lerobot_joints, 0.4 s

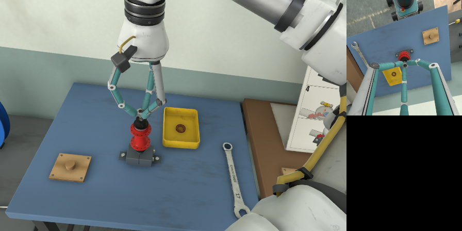R joints 105 49 -82 111 -80 102 -160, 459 -154 176, 0 0 -100, 74 67 0, 12, tips 0 -10 199, 12 7 199, -12 7 199. Torso joints 262. Camera 86 -187 554, 70 -6 -71, 2 -99 11
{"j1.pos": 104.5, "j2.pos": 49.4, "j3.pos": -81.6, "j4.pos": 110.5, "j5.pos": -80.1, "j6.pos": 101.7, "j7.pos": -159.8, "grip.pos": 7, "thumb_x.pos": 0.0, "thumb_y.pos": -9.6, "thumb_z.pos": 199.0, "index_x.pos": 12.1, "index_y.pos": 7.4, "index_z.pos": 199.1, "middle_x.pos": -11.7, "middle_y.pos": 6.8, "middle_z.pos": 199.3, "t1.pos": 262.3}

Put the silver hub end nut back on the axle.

{"j1.pos": 103.8, "j2.pos": 49.9, "j3.pos": -81.8, "j4.pos": 111.1, "j5.pos": -80.8, "j6.pos": 101.1, "j7.pos": -159.9, "grip.pos": 0, "thumb_x.pos": 0.0, "thumb_y.pos": 0.9, "thumb_z.pos": 195.1, "index_x.pos": -1.1, "index_y.pos": -0.5, "index_z.pos": 194.0, "middle_x.pos": 1.2, "middle_y.pos": -1.9, "middle_z.pos": 194.2, "t1.pos": 262.3}
